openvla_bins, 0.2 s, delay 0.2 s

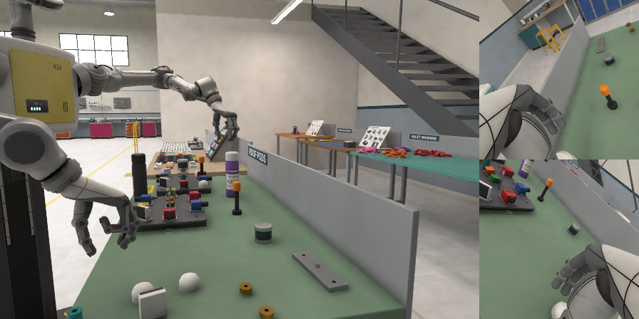R -257 163 590, 2 99 15, 79 -11 61, 41, tips 14 22 134, 26 79 135, 6 79 136, -11 43 71. L -61 -92 1239, 1 99 15, -81 -8 58, 45, tips 14 -20 134, 26 -81 136, 7 -82 136, -11 -43 71. Base. Camera 349, -1 -99 -15

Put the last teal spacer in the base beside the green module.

128 138 96 128 128 128 100 128 128 128 128 128 128 128 128 128 128 128 128 128 128 128 128 128 128 110 128 128 128 128 128 128 128 128 128 128 128 128 128 128 128
